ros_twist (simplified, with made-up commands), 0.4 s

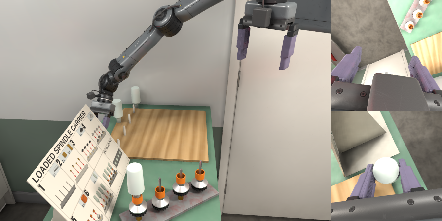R 482 -631 114, 56 25 -79, 40 -92 0, 45. L 392 -3 538, 0 0 -100, 0 -100 0, 94. Base. Camera 993 263 738, -63 -61 -47, -69 73 -1

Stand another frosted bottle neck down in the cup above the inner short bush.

right_twist: {linear: {x: -0.007, y: -0.008, z: 0.044}, angular: {x: 0.00, y: 0.00, z: 0.00}}
right_gripper: {position: 0.033}
left_twist: {linear: {x: 0.000, y: 0.000, z: 0.000}, angular: {x: 0.00, y: 0.00, z: 0.00}}
left_gripper: {position: 0.094}
cmd_vel: {linear: {x: 0.000, y: 0.000}, angular: {z: 0.000}}
